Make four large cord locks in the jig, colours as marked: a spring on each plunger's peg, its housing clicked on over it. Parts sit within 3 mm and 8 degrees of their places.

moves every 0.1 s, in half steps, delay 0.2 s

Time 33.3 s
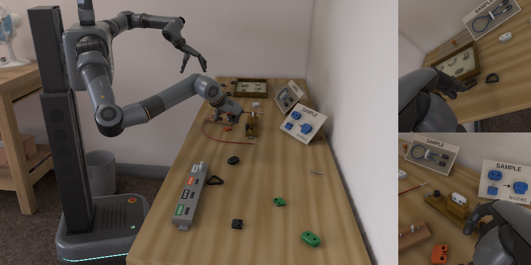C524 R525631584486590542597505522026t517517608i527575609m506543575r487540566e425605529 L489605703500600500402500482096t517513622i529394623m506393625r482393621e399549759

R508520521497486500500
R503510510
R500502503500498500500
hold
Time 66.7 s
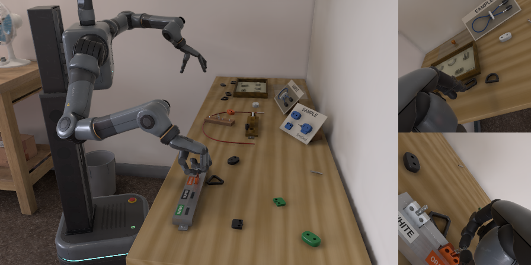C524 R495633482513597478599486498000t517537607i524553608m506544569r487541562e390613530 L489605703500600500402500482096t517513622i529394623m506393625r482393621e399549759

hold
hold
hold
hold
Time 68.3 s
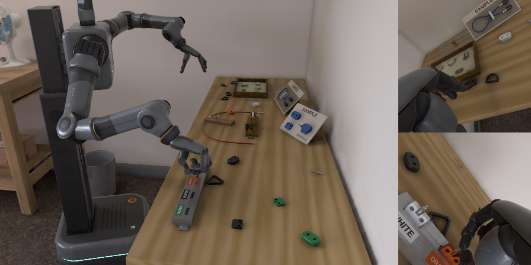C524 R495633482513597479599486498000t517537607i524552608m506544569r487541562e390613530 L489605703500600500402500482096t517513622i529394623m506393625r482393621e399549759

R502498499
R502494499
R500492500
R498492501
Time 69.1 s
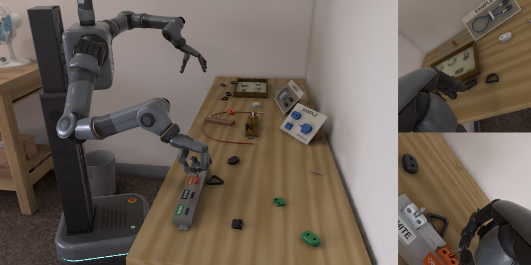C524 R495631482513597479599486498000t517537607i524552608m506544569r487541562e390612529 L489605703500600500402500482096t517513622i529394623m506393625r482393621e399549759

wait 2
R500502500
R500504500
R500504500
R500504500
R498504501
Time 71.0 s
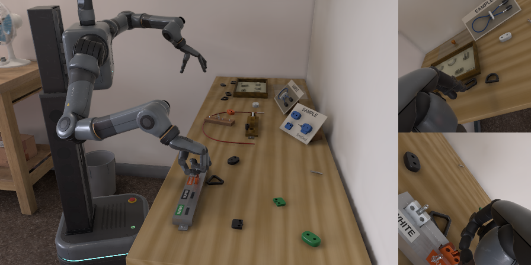C524 R495633482513597479599486498000t517538607i524551608m506544569r487541562e390613530 L489605703500600500402500482096t517513622i529394623m506393625r482393621e399549759

R496482505500490500500t500499500i500502500m500500501r500500501
R493476507500482500500t500495500i501508500m500500504r500499503
R490476510502476499500t500493501i501511501m500500505r500499505
R490480510502470499500m500500504
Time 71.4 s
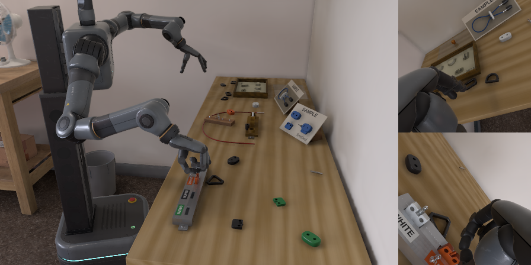C524 R495631483514597479599486503000t517537607i524552608m506544570r487541562e389611528 L489605703500600500402500482096t517513622i529394623m506393625r482393621e399549759

R489486513500466500500
R488494514500466500500t500499500m500500501
R488502514502466499500
R488512511503468500500
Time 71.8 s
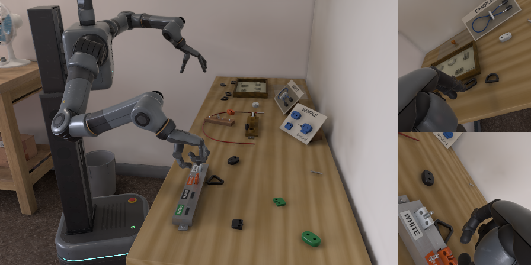C524 R493627485518597483596486526005t517531608i525562609m506544574r487540567e387608525 L489605703500600500402500482096t517513622i529394623m506393625r482393621e399549759

R491516509501474502500
R495514506500480500500
R496510505500488500500
R497506502500494500500
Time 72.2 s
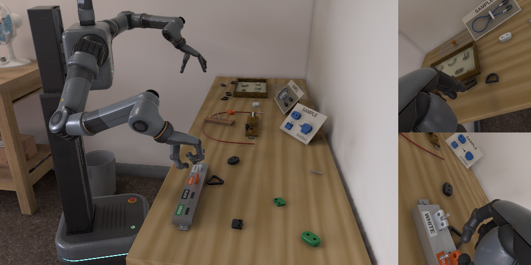C524 R490630488522597488588486546005t517531608i525562609m506544575r487540567e387606524 L489605703500600500402500482096t517513622i529394623m506393625r482393621e399549759

hold
hold
hold
R502506499
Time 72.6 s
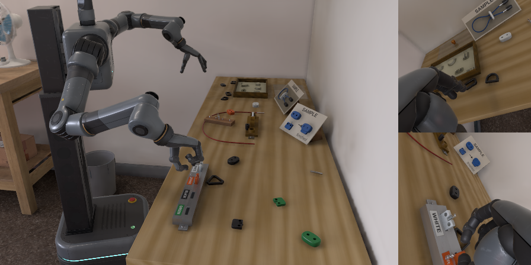C524 R490631488522597489586486549005t517531608i525562609m506544575r487540567e387606524 L489605703500600500402500482096t517513622i529394623m506393625r482393621e399549759

R502514499
R502522499501500502500
R504524499
R504522499
R502516499
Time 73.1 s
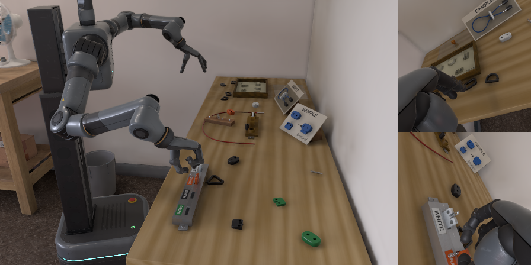C524 R490634488522597490586486549005t517531608i525562609m506544575r487540567e388607524 L489605703500600500402500482096t517513622i529394623m506393625r482393621e399549759

R502510499
R502506499
hold
hold
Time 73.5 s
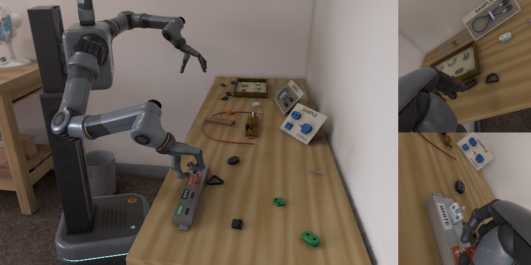C524 R491637488522597490586486549005t517531608i525562609m506544575r487540567e388608525 L489605703500600500402500482096t517513622i529394623m506393625r482393621e399549759

hold
R498500501
R497500502t500503500i500497500
Rt500506500i499494500
hold
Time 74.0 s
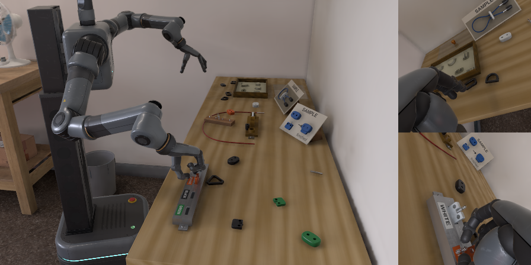C524 R491638488522597490586486549005t517531608i525561609m506544575r487540567e388608525 L489605703500600500402500482096t517513622i529394623m506393625r482393621e399549759

Ri499494500
Rt500502500i499494499
Rt500498500i500499499
Rt501500499i500498498m500500499r500500499
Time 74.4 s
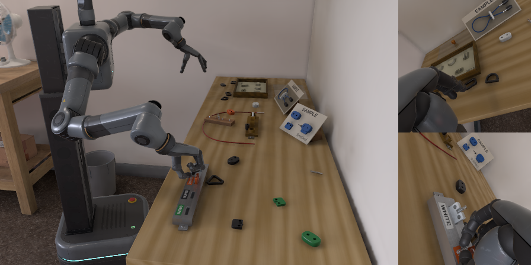C524 R491638488522597490586486549000t517536608i525554610m506544575r487540567e388608525 L489605703500600500402500482096t517513622i529394623m506393625r482393621e399549759

Rt501501498m500500497r500500497
Rt501503498
Rt500503499m500500497r500500497
Rm500500497r500500498
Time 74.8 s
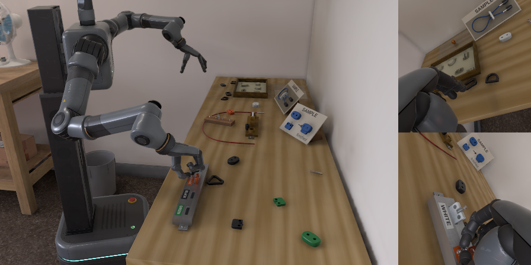C524 R491638488522597490586486549000t517535607i525554609m506544572r487540564e388608525 L489605703500600500402500482096t517513622i529394623m506393625r482393621e399549759

Rr500501498
hold
R500498500
R500492500
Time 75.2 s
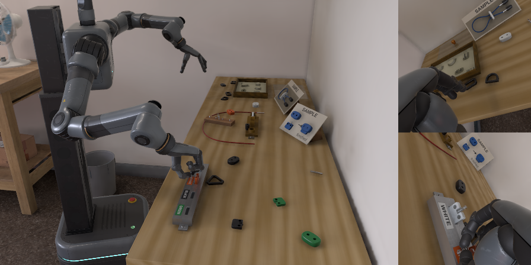C524 R491638488522597490586486549000t517536607i525554609m506544569r487541562e388608525 L489605703500600500402500482096t517513622i529394623m506393625r482393621e399549759

R500482500499502498500
R502472499499508498500
R503464498500512500500
R504464495500518500500
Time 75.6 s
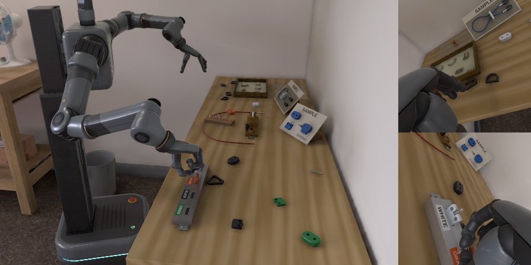C524 R491634488522597489587486547000t517536607i525554609m506544569r487541562e388607525 L489605703500600500402500482096t517513622i529394623m506393625r482393621e399549759

R507468493500524500500
R507480490500530500500
R510490490500534500500
R510500490500534500500
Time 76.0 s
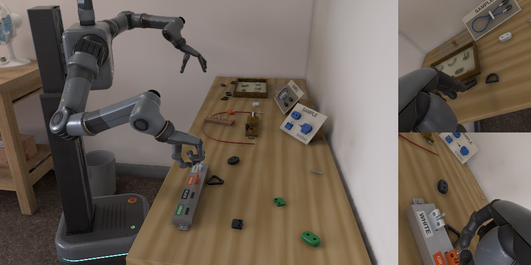C524 R492627486520597485594486531000t517536607i525554609m506544569r487541562e387607525 L489605703500600500402500482096t517513622i529394623m506393625r482393621e399549759

R509508489500532500500
R509514491500530500500
R507516493499526498500
R505516494498518501500
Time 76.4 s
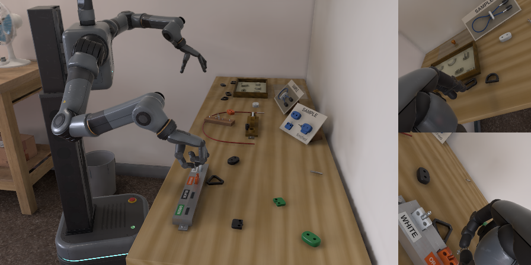C524 R494629483515597481599486507000t517536607i525554609m506544569r487541562e388610527 L489605703500600500402500482096t517513622i529394623m506393625r482393621e399549759

R504514495498512501500
R502508499
hold
hold
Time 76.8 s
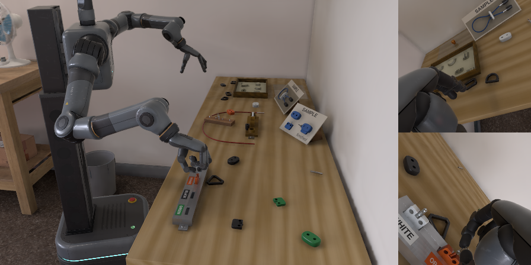C524 R495632483513597479599486497000t517536607i525554609m506544569r487541562e389612529 L489605703500600500402500482096t517513622i529394623m506393625r482393621e399549759

hold
R500502500
R500504500502500499500
R499506498
hold
R500502500
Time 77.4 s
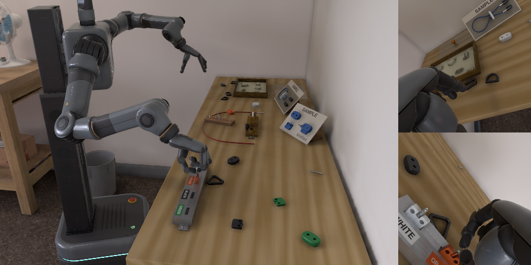C524 R495632483514597480599486498000t517536607i525554609m506544569r487541562e388612529 L489605703500600500402500482096t517513622i529394623m506393625r482393621e399549759

R500502500
R500504500
R500504500
R500506500
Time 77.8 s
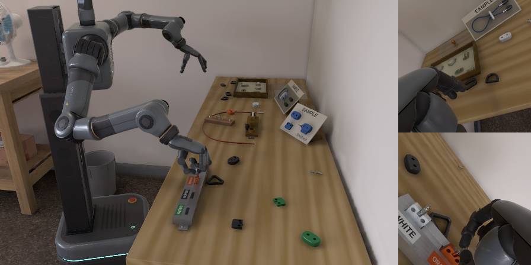C524 R495633482514597480599486498000t517536607i525554609m506544569r487541562e388612529 L489605703500600500402500482096t517513622i529394623m506393625r482393621e399549759

R500506500
R500504500
R500502500
hold
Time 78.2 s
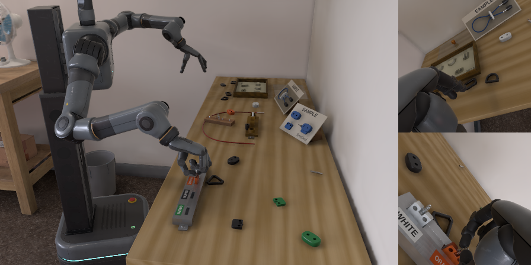C524 R495634482514597480599486498000t517536607i525554609m506544569r487541562e388613530 L489605703500600500402500482096t517513622i529394623m506393625r482393621e399549759

hold
Rt501501500i500499500
Rt500501500
Rt500499500i500501500
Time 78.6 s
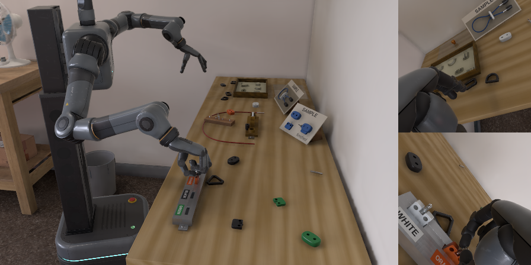C524 R495634482514597480599486498000t517536607i525554609m506544569r487541562e388613530 L489605703500600500402500482096t517513622i529394623m506393625r482393621e399549759

Rt500499500
Rt500498500i500502500
Rt500497500i500503500
Rt500496500i500504500
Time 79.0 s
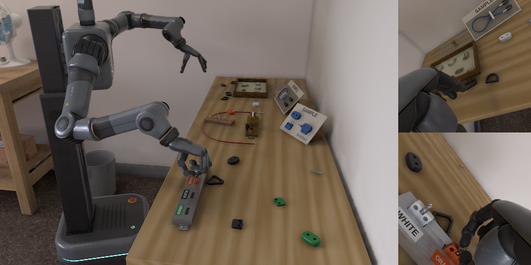C524 R495634482514597480599486498000t517535607i525555609m506544569r487541562e388613530 L489605703500600500402500482096t517513622i529394623m506393625r482393621e399549759

Rt500498500i500504500m500500502r500499502
Rm500500504r500499503
Ri500502500m500500504r500499504
R500498500m500500503
